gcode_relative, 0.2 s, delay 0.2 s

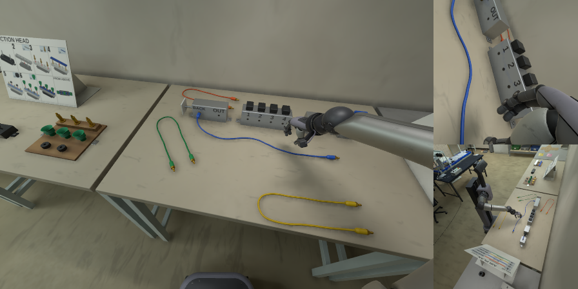R 559 -276 932, 10 -10 -99, 94 35 6, 32, tips 12 17 104, 20 62 105, 5 62 105, -8 34 56. Base. Head 0 49. Camera 129 -2 1384, 66 0 -75, 0 -100 0

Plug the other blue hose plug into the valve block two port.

G91 G1 X-5.8 Y-43.2 Z-5.9 A-0.4 B0.0 C-8.7 S32.1
